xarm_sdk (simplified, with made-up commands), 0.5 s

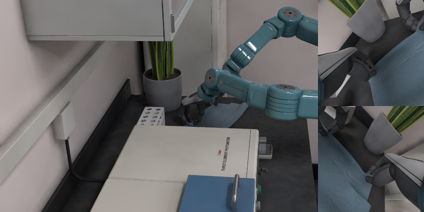R 690 -123 13, 1 0 -100, 98 -20 1, 2, tips 16 40 122, 21 56 124, 4 58 124. L 745 47 13, 2 -1 -100, -93 36 -2, 1, tips 16 -42 121, 21 -57 123, 4 -59 124. Camera 489 1709 872, 20 -88 -42, -98 -19 -6
right.set_servo_cartesian([690.1, -123.0, 13.3, 179.3, 0.1, 78.7])
right.set_gripper_position(14)
right.move_thumb(16.0, 40.3, 121.8)
right.move_index(20.8, 55.9, 124.0)
right.move_middle(4.1, 57.8, 124.3)
left.set_servo_cartesian([745.4, 47.5, 12.5, -178.8, 0.0, -111.2])
left.set_gripper_position(11)
left.move_thumb(16.2, -41.6, 121.3)
left.move_index(21.1, -56.7, 123.4)
left.move_middle(3.9, -59.2, 123.8)

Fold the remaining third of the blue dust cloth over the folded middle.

right.set_servo_cartesian([688.2, -122.8, 19.6, 174.5, -0.3, 78.2])
right.set_gripper_position(0)
right.move_thumb(16.0, 45.8, 120.3)
right.move_index(20.8, 50.4, 122.5)
right.move_middle(4.1, 54.3, 123.4)
left.set_servo_cartesian([743.6, 50.3, 19.2, -174.4, -0.3, -110.8])
left.set_gripper_position(0)
left.move_thumb(16.1, -47.5, 119.9)
left.move_index(20.1, -52.2, 122.8)
left.move_middle(4.8, -55.6, 123.3)
